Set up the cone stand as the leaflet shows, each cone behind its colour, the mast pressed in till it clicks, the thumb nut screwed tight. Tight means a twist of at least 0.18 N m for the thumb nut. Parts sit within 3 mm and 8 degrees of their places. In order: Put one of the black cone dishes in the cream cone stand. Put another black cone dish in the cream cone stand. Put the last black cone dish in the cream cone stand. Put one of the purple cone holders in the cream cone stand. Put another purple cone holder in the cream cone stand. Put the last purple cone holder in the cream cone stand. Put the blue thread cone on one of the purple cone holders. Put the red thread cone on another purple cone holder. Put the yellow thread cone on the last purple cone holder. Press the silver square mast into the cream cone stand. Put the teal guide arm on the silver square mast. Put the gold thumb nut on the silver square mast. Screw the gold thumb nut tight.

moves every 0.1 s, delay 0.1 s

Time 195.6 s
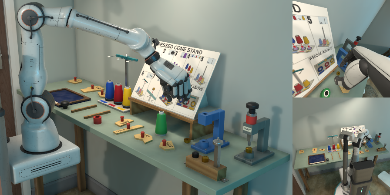C517 R537626656510598520587501452026t521533676i521600678m509561606r486557594l470555585e400537649

R513544489486504507500
R510537491487503506500
R507527495490502504500
R504518497493501502500
R502509499496501501500
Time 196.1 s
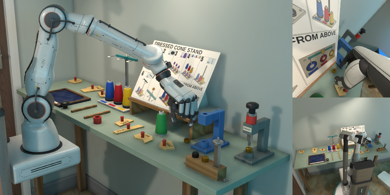C517 R541644651500600502585501447026t521533676i521600678m509561606r486557594l470555585e414539651

hold
hold
hold
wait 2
R499499501
hold
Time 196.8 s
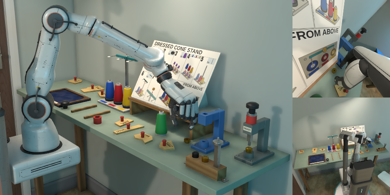C517 R541645651500600500584500446026t521533676i521600678m509561606r486557594l470555585e417540652

hold
hold
R503505499501499500500
R506511498
R507512497
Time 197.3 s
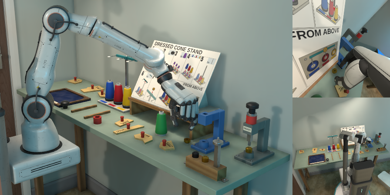C517 R542647651500600501585501447026t521533676i521600678m509561606r486557594l470555585e418540652

R505510498
R506511497
R508513496
R505508497
R501502499499501499500
